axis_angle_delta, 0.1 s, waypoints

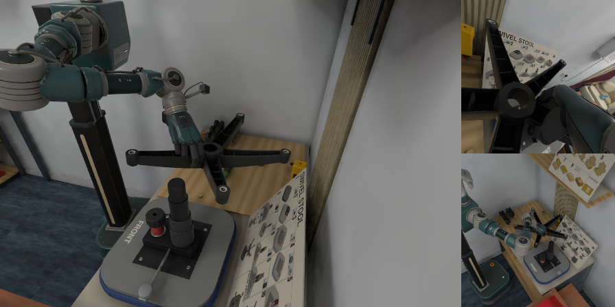R 446 -366 994, 0 0 -100, 56 -83 0, 36, tips 14 20 125, 23 71 126, 5 70 125, -10 43 56, -22 42 51. Base. Camera 592 -955 1429, -5 82 -57, 100 7 2

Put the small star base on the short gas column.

position: -1.1 -5.5 5.6; rotation: 0.20 -0.21 0.96 10.5; gripper: 2.1; thumb: 0.2 4.1 -1.6; index: -0.2 -2.2 -0.7; middle: 0.0 -1.8 -0.8; ring: 0.0 0.0 -0.1; little: 0.0 0.0 0.0
base: 0.0 0.0 0.0
